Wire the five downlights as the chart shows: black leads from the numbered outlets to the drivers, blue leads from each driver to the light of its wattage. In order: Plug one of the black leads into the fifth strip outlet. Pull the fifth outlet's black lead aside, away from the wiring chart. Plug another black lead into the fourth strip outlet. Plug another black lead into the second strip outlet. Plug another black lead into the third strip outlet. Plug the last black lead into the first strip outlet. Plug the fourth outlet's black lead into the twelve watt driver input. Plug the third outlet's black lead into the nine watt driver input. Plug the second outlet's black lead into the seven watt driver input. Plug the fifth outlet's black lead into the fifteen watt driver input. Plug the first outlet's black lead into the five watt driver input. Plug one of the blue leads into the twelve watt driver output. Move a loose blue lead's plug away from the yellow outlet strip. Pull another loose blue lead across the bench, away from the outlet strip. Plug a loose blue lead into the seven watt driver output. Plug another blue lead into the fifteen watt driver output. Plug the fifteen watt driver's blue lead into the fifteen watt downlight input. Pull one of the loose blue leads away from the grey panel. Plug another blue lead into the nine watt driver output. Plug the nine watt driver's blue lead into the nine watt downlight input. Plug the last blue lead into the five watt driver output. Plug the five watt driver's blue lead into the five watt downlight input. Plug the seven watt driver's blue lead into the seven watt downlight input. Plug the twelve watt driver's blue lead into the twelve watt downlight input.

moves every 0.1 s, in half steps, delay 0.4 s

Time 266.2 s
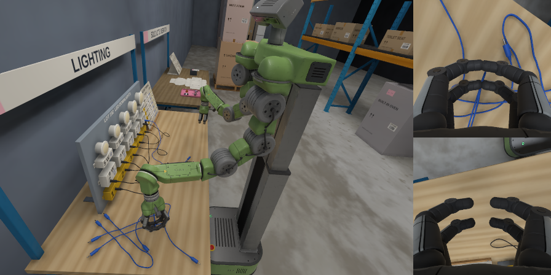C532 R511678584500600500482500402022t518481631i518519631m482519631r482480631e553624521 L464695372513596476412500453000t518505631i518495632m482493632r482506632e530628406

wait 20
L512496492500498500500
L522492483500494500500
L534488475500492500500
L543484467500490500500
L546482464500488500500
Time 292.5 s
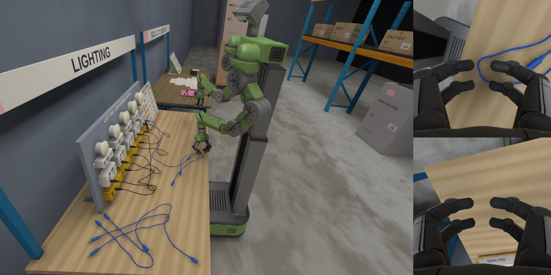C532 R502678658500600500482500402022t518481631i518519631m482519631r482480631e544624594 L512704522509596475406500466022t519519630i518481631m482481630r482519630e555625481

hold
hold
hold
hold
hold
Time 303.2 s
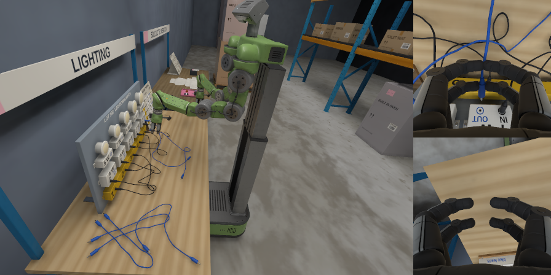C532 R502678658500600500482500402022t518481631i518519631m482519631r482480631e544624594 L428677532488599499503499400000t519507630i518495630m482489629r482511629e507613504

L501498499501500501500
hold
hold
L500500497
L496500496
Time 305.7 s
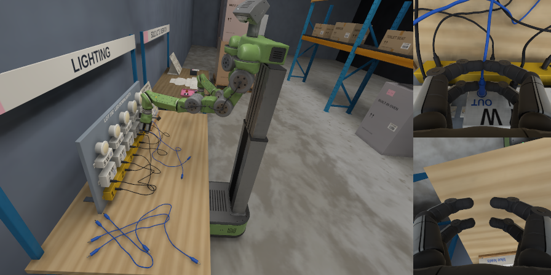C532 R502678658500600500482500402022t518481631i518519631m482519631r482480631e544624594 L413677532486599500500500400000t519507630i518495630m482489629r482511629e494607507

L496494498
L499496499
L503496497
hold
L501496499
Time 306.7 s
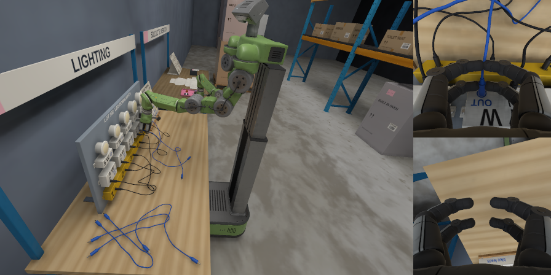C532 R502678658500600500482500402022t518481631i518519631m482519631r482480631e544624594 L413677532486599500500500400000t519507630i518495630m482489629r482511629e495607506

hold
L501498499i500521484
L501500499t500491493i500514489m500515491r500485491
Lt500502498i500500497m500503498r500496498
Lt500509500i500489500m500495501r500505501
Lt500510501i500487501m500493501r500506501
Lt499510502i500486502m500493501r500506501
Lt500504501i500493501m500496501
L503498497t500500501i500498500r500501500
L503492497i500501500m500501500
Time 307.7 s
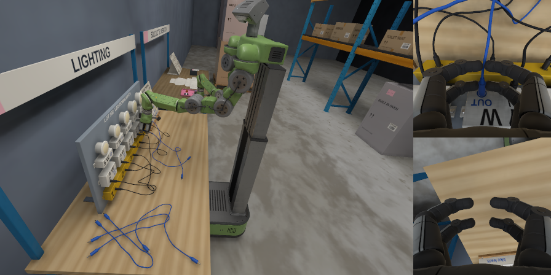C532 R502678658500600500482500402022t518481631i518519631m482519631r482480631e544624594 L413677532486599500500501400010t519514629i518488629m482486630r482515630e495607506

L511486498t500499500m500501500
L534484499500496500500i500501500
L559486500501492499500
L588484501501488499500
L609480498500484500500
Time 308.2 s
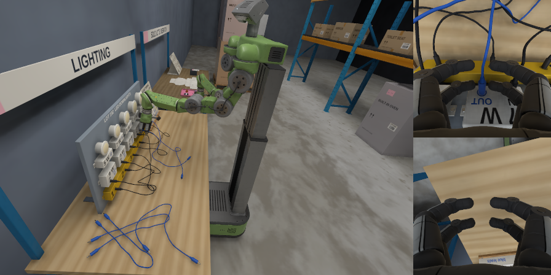C532 R502678658500600500482500402022t518481631i518519631m482519631r482480631e544624594 L413676532486599500500500400020t519518631i518482630m482482630r482518631e495607506

L618482490500478497500
L616488478500470494500
L604496457500458494500
L594504433500448494500
L580512416500440494500
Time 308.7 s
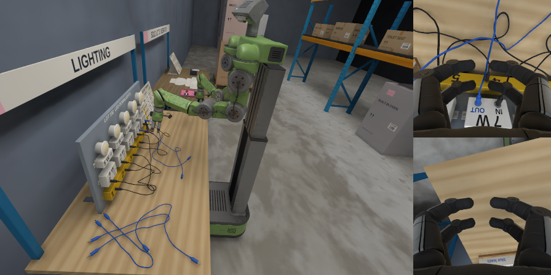C532 R502678658500600500482500402022t518481631i518519631m482519631r482480631e544624594 L434672532485599500511501401019t519517631i518482630m482483630r482518631e512612503

L571516406500436494500
L567518401503434494500
L563520399503432494500
L546520399502432496500
L526518395502432496500
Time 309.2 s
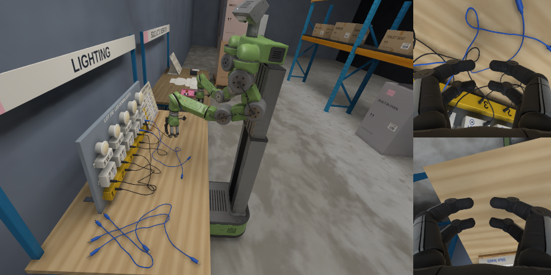C532 R502678658500600500482500402022t518481631i518519631m482519631r482480631e544624594 L460672516489599495554502416019t519518631i518482630m482483630r482518631e537613493

L504518391502434496500
L491518389501436499500
L500500500500500500500
hold
L506496522
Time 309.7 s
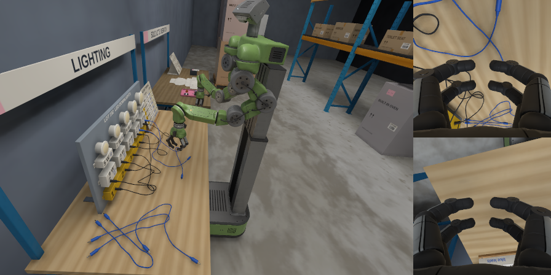C532 R502678658500600500482500402022t518481631i518519631m482519631r482480631e544624594 L471678486497600495595501469019t519518631i518482630m482483630r482518631e550612487

hold
hold
L497500497t500501500i500499500m500499500r500501500
L479502486500494500500m500498500
L456502475500486500500
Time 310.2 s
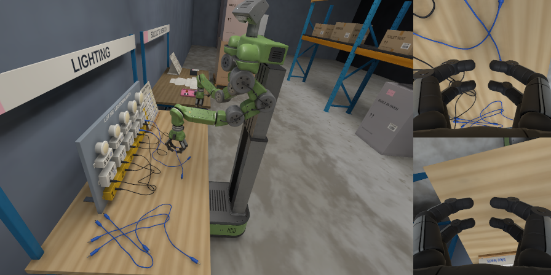C532 R502678658500600500482500402022t518481631i518519631m482519631r482480631e544624594 L471678486497600495595501469019t519518631i518482630m482483630r482518631e550611487

L430504461501480499500t500501500i500499500
L415506448503476500500
L428506430501470501500
L457506412500466503500
L493508398500462503500
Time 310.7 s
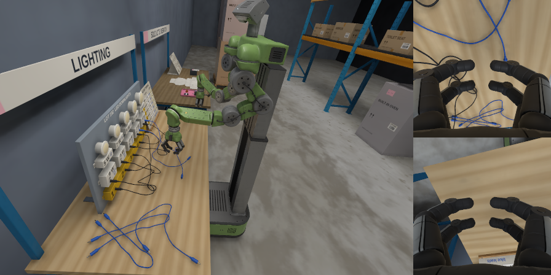C532 R502678658500600500482500402022t518481631i518519631m482519631r482480631e544624594 L464678482498600495597500476021t519518631i518482631m482481630r482519631e544612487

L525508391501458501500
L543510390500458500500
L547510392500460500500
L553510395500462500500
L558510398499462501500
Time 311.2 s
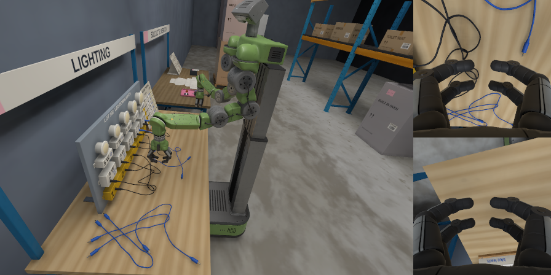C532 R502678658500600500482500402022t518481631i518519631m482519631r482480631e544624594 L452681459500600497600500507022t519519631i518481631m482481630r482519631e527612482

L565510402499462501500
L574508408500464500500
L580508413500464500500
L586510422500462500500
L593510445500464500500
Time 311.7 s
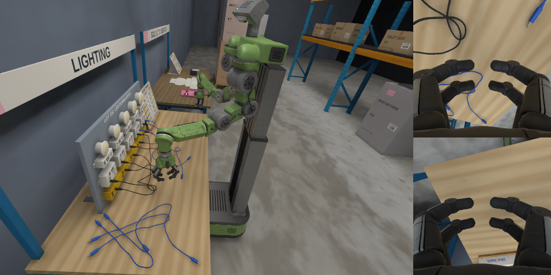C532 R502678658500600500482500402022t518481631i518519631m482519631r482480631e544624594 L468684428500600499588500547022t519519631i518481631m482481630r482519631e530613473

L600508473499468499500
L603506515499474499500
L601504546500478500500
L590502554500482500500
L576502547500484500500
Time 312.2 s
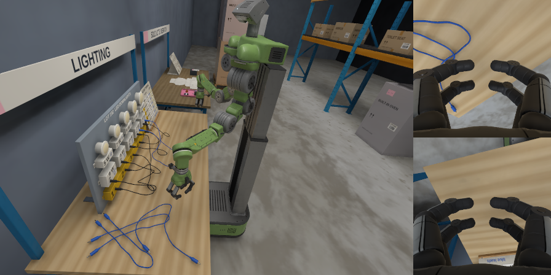C532 R502677658500600500482500402022t518481631i518519631m482519631r482480631e544624594 L488686411500600500570500571022t519519631i518481631m482481630r482519631e535613470

L555504534501486499500
L534504520500490497500
L518504508
hold
hold
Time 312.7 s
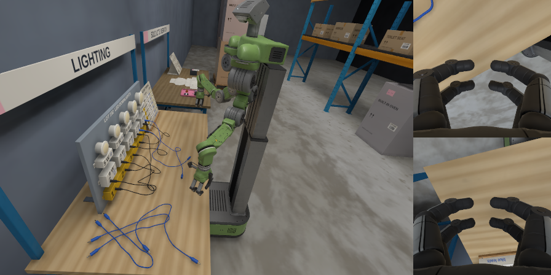C532 R502678658500600500482500402022t518481631i518519631m482519631r482480631e544624594 L513687422499600500554501584022t519519631i518481631m482481630r482519631e550612488

hold
L501498501
hold
B500502500
B502510500
B504520500
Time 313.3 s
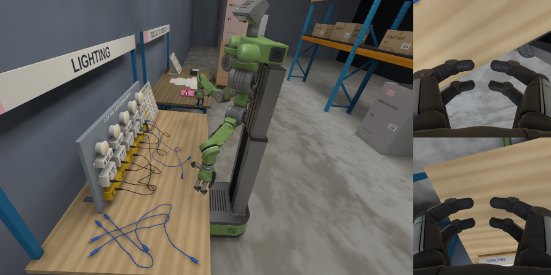C532 R502678658500600500482500402022t518481631i518519631m482519631r482480631e544624594 L515688423500600500553500585022t519519631i518481631m482481630r482519631e551611490

B506531500
L498506489 B507540500
B509548500
B510554500
B511558499
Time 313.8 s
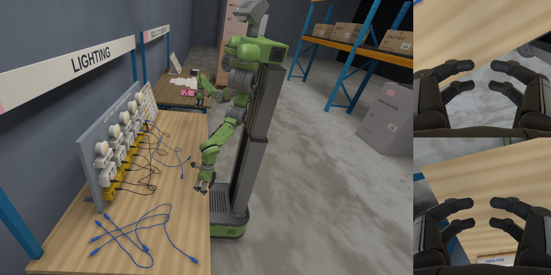C532 R501678653500600499482499402022t518481631i518519631m482519631r482480631e543624586 L515687419500600499553501585022t519519631i518481631m482481630r482519631e550611482

B511560499
B511560500
B511558500
B510555500
B509550500
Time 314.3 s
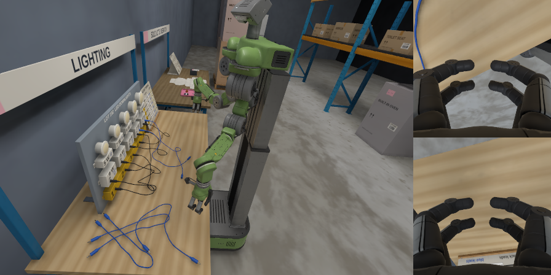C532 R496677627500600500482500402022t518481631i518519631m482519631r482480631e539624563 L510687392500600500553500585022t519519631i518481631m482481630r482519631e545611459

B508542500
B506533500
B504523500
B502513500
hold
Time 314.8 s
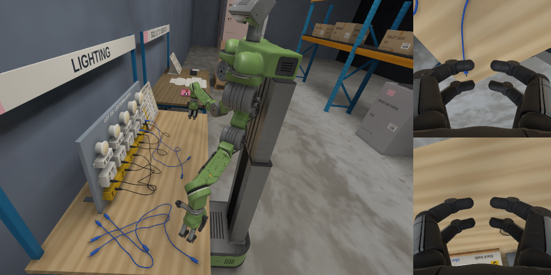C532 R490677595500600500482500402022t518481631i518519631m482519631r482480631e533624532 L504688361500600500553500585022t519519631i518481631m482481630r482519631e540611428

hold
hold
hold
hold
hold
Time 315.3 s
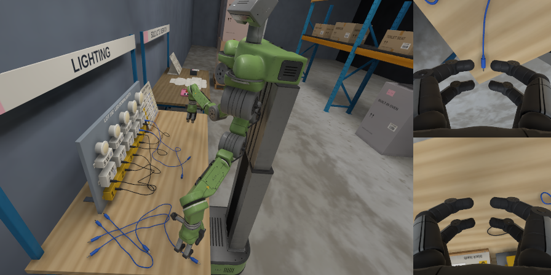C532 R488677584500600500482500402022t518481631i518519631m482519631r482480631e531624521 L502688350500600500553500585022t519519631i518481631m482481630r482519631e538611417

L496514490
L492526485
L489540483
L491552484
L500552500
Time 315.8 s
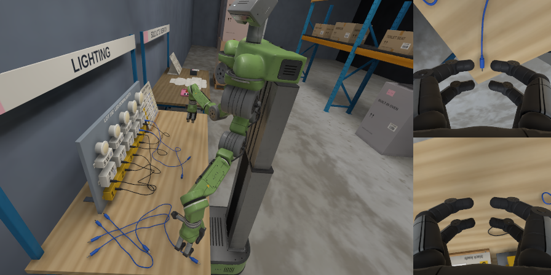C532 R489678585500600500482500402022t518481631i518519631m482519631r482480631e531624521 L502687350500600500553500585022t519519631i518481631m482481630r482519631e538611417

L511544517
L513530520
L511518515
hold
L501502501
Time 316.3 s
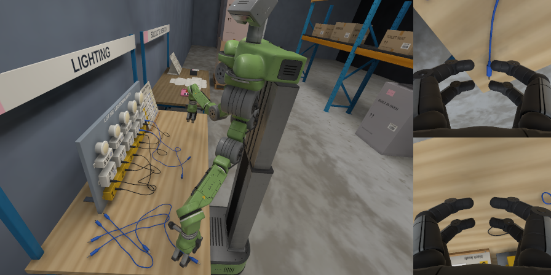C532 R489677585500600500482500402022t518481631i518519631m482519631r482480631e531624521 L500700348500600500553499585022t519519631i518481631m482481630r482519631e536617413

hold
hold
L500510500501498501500
L501520501501496501500
L501526499500494500500
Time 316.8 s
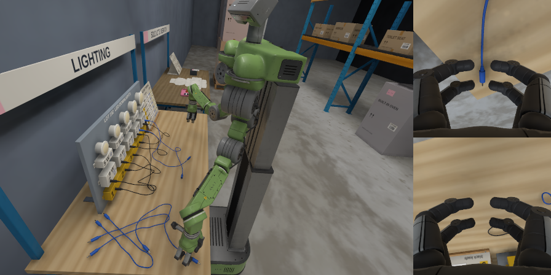C532 R489678585500600500482500402022t518481631i518519631m482519631r482480631e531624521 L502704351500600500553500585022t519519631i518481631m482481630r482519631e536618415

L500530500500494500500
L500526500
L500520500
L501518501
L503514500
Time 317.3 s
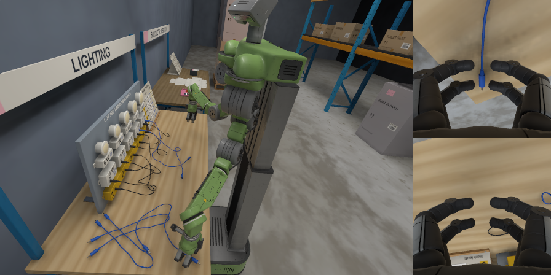C532 R489678585500600500482500402022t518481631i518519631m482519631r482480631e531624521 L501707351500600500551500586022t519519631i518481631m482481630r482519631e536619414

hold
L503504500
hold
Lm500500501r500501501
Lt500497501i500502501m500502501r500498501
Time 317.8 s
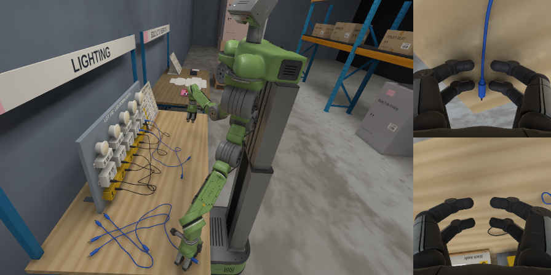C532 R489678585500600500482500402022t518481631i518519631m482519631r482480631e531624521 L501713351500600500550500587022t519519630i518481630m482481630r482519630e535621413

Lt500495500i500505500m500504500r500496500
Lm500505500r500495500
Lt500496500i500505500m500505500r500495500
L501504501i500505500m500505500r500495500
Lt500498500m500504500r500496500
Lt500497500i500505500m500499500r500501500
Lt500497500i500505500m500499500r500501500
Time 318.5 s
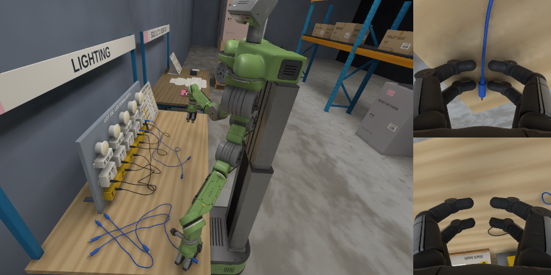C532 R489678585500600500482500402022t518481631i518519631m482519631r482480631e531624521 L501713350500600500550500587014t519515630i518485630m482484630r482516630e535621413

Lt500496500
Li500504501
Lt500496501i500504501
Lt500496500i500505500
Lt500496500i500505500
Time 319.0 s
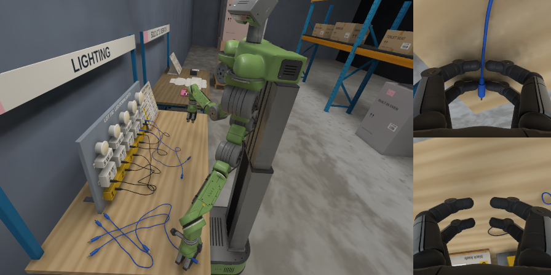C532 R489678585500600500482500402022t518481631i518519631m482519631r482480631e531624521 L501713350500600500550500587004t519511630i518491630m482486630r482513630e535621413

Lt500498498i500505497m500504498r500496498
Lt500492494i500514491m500513493r500487493
Lt500487489i500521484m500520487r500479487
Lt500485489i500523483m500521486r500479486
L501496501m500520487r500480487
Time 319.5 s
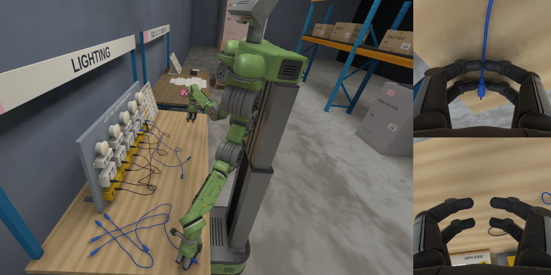C532 R489678585500600500482500402022t518481631i518519631m482519631r482480631e531624521 L501713350499600500550500587000t519508631i518493631m482486630r482514630e535621413

L500486500i500521484
L501476499
L501472499
L500472500
L500476500
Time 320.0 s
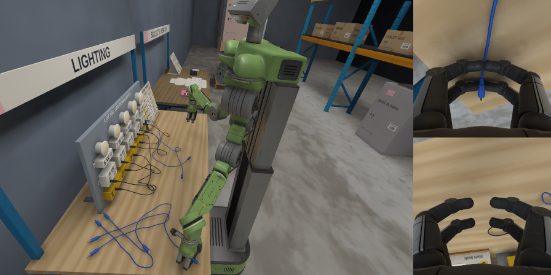C532 R489678585500600500482500402022t518481631i518519631m482519631r482480631e531624521 L501713351500600501550500587000t519507630i518495630m482489628r482511629e535621413

L501486499
hold
hold
hold
hold
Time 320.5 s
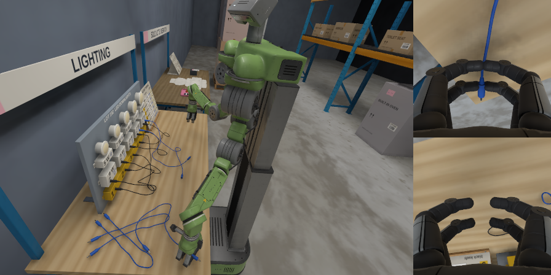C532 R489678585500600500482500402022t518481631i518519631m482519631r482480631e531624521 L501706351500600500550500587000t519507630i518495630m482489628r482511629e536619414

hold
L501500501
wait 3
L506492489
L511484476501502501500
L519472461501504501500
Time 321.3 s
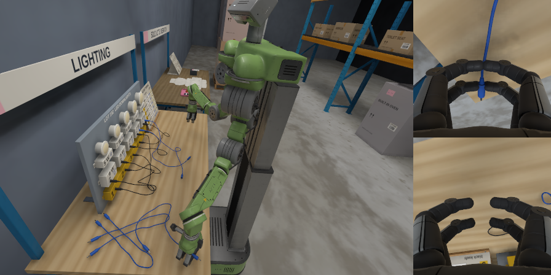C532 R489678585500600500482500402022t518481631i518519631m482519631r482480631e531624521 L501706351500600500550500587000t519507630i518495630m482489628r482511629e536618414

L524464449500506500500
L525454442499508499500
L525448442499508499500
L522444444500508500500
L518438448500508500500
